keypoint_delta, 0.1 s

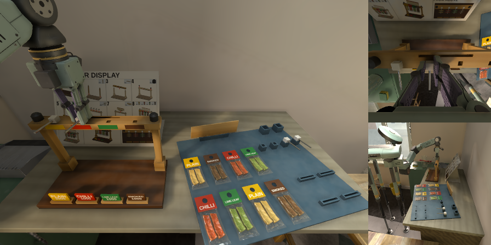R -289 239 362, 0 100 0, 100 0 -1, 18. Base. Head -20 36. Camera 494, 0 59 81, 100 0 0

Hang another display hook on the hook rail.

R500500500510499500491499500 B500500500 E499500
